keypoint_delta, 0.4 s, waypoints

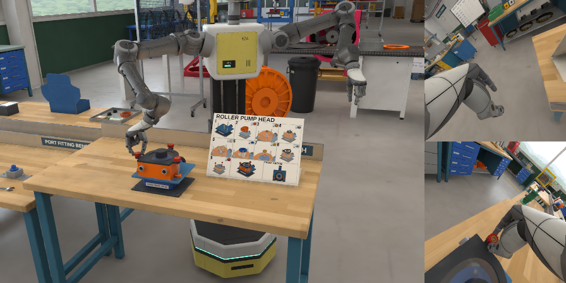R -338 626 1534, 1 100 0, -100 1 0, 11, tips 15 31 134, 16 69 135, 7 49 67, -11 47 60. L 657 478 1770, -1 100 0, -18 0 98, 24, tips 14 -23 134, 16 -79 135, 7 -47 80, -11 -44 72. Base. Camera 1638, -1 35 93, 100 2 0

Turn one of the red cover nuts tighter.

R501500499480500487516499517t502518495i504484495m500500500r500499500 L500500500500500495498500504t500500501i500500499m500500501r500500500 B500500500
